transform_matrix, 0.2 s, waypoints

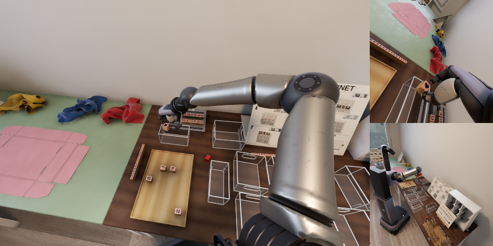R 545 -99 119, 2 2 -100, 74 67 3, 9, tips 13 23 104, 13 53 105, 6 38 53, -8 36 47. Base. Head -20 49. Camera 124 -29 612, 62 -22 -76, -34 -94 0
matrix: -0.675 0.738 0.018 0.545 0.738 0.675 0.018 -0.099 0.001 0.026 -1.000 0.119; gripper: 0.009; thumb: 0.013 0.023 0.104; index: 0.013 0.053 0.105; middle: 0.006 0.038 0.053; ring: -0.008 0.036 0.047
base: 0.000 0.000 0.000
head: -0.349 0.856

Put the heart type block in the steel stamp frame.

matrix: -0.267 0.963 0.031 0.580 0.964 0.267 0.004 -0.127 -0.004 0.031 -1.000 0.120; gripper: 0.000; thumb: 0.015 0.035 0.101; index: 0.015 0.041 0.102
head: -0.346 0.855
